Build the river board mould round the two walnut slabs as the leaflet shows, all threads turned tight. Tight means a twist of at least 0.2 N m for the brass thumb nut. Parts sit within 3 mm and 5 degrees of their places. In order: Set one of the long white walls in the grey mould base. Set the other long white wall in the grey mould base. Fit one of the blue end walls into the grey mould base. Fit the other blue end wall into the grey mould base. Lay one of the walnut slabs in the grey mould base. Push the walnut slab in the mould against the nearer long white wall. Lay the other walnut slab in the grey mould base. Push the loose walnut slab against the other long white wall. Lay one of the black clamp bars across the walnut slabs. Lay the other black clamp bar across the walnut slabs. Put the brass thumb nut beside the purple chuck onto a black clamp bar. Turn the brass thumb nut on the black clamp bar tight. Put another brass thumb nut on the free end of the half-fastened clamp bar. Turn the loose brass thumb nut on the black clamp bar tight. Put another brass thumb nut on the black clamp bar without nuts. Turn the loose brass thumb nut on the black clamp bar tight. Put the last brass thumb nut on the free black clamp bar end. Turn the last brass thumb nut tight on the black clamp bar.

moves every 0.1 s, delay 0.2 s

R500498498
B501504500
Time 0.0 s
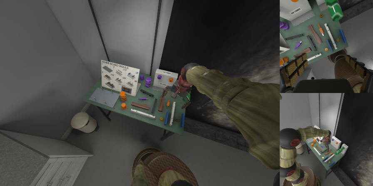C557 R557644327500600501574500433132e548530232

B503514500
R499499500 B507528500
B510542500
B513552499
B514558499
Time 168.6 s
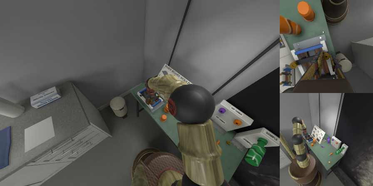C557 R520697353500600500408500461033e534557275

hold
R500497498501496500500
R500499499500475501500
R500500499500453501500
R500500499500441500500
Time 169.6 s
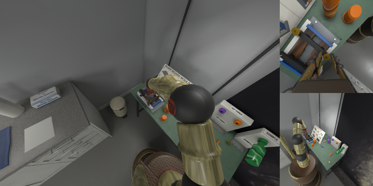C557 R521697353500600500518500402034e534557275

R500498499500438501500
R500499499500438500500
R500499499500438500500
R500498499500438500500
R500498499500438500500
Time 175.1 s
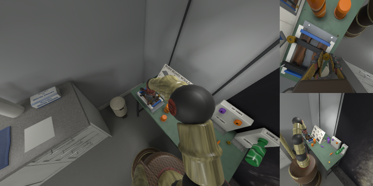C557 R521697353499600501442500419024e535557275

R500497498500537500500
R500497498500515500500
hold
hold
hold
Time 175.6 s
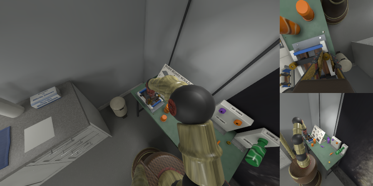C557 R520697353499600501407500462029e534557275

hold
hold
R501498499500495500500
R501498499500475500500
R501498498500452500500
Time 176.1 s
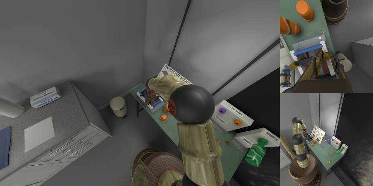C557 R520697353500600500409500460034e534557275

R500498498500440500500
R500498499500438500500
R500498499500438500500
R500499499500438500500
R500498499500438501500
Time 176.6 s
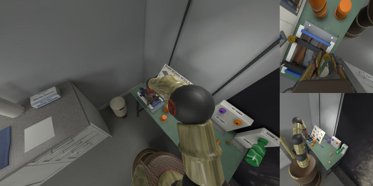C557 R521697353500600500484500401034e534558275

R500498499500438501500
R501498499500438500500
R500498498500438500500
R500498498500438500500
R500498499500438500500
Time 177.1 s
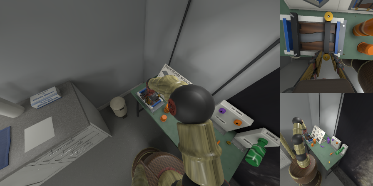C557 R521697353500600500582500443034e534558275

R500498499500438500500
R500498499500438501500
R500498499500438501500
R500498499500438500500
R500498498501438500500
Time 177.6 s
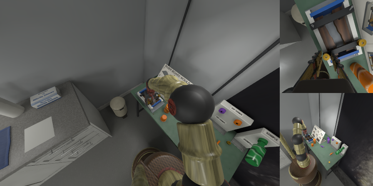C557 R521697353499600500581500559034e534558275

R499498498501438500500
R500498498500438500500
R500499498500438500500
R500499499500438500500
R500498498500438500500
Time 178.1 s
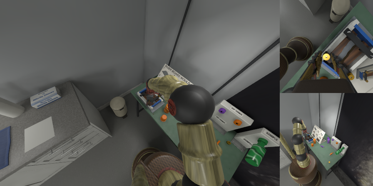C557 R520697353500600500493500600034e534558275

R500498498500438500500
R500498498500438500500
R500498498500438500500
R500498499500442501465
R500498499500463501500
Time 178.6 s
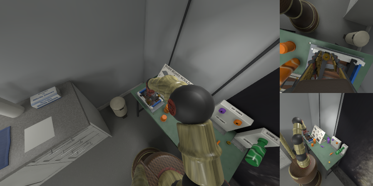C557 R520697353500600500407500537034e534558275

R500498499500486500500
R500498498
hold
hold
hold
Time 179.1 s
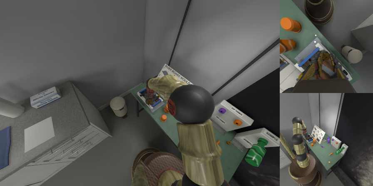C557 R520697353500600500400500505025e534558275

hold
hold
hold
R500498498500525500500
R500498498500550500500
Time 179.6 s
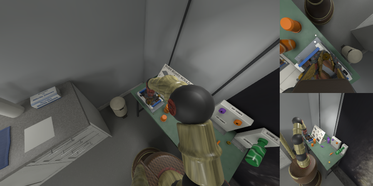C557 R520697353500600500400500505024e534558275

R500498498500561500500
R500498498500561500500
R500498498500562500500
R500498498500562499500
R500498499500562499500
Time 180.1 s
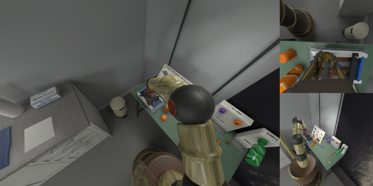C557 R520697353499600500451499587024e534557275

R500498499500562500500
R500498499500563500500
R500498499500563500500
R500498499500562500500
R500498499500562500500
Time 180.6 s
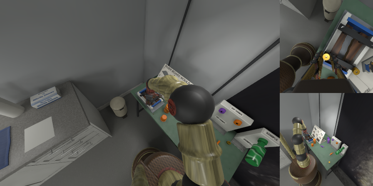C557 R520697353500600500567500575024e534558275

R500498499500562500500
R500498499500562500500
R500498499500562500500
R500498499500562500500
R500498499500562499500
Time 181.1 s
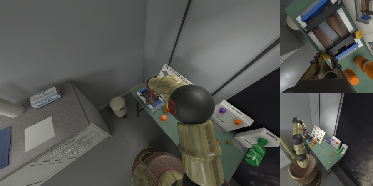C557 R520697353499600501599501484024e534558275

R500498499500562499500
R500497499500562500500
R501497499500562500500
R501497499500562500500
R501497499500563500500
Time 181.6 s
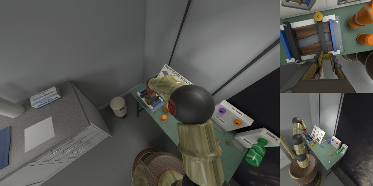C557 R521697353499600501528501404024e535558275

R500497499500563500500
R500497499500562500500
R500497499500562500500
R500497498500558500510
R500497498500537500500
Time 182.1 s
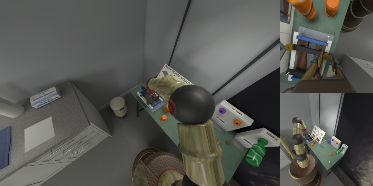C557 R520697353500600501425500433024e534557275

R500497498500515500500
hold
hold
hold
R500499499499496500500
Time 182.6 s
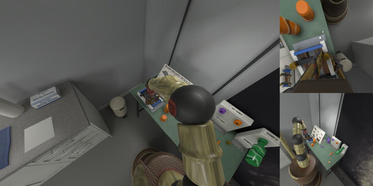C557 R520697353500600501408500462035e534557274

R501499499499477500500
R501499499500458500500
R501498498501448500500
R500498498501445500500
R500498498500445500500
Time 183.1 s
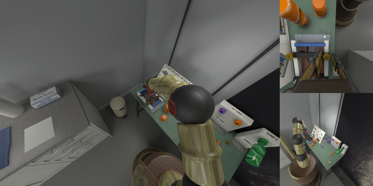C557 R521697353500600501437500422035e534557275

R500498499500445500500
R500498500500445500500
R500498499500445500500
R500498498500445500500
R500498498500445500500
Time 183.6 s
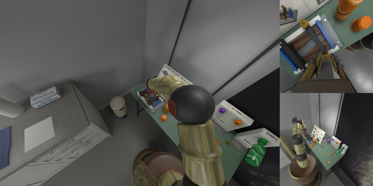C557 R521697353500600501532501405035e534557275

R500498499500446500500
R500499499500446500500
R500498499500445500500
R500498499500445500500
R500498499500445500500
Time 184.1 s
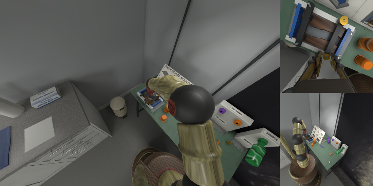C557 R520697353500600501599500484035e534558275

R500498498500449500465
R500498499500467500500
R500498499
R500499499500498500500
hold
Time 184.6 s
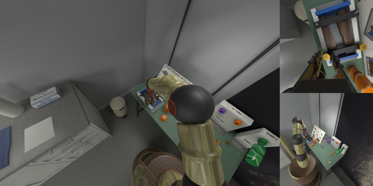C557 R520697353500600500591500542035e534558275

R500498498
hold
hold
hold
hold
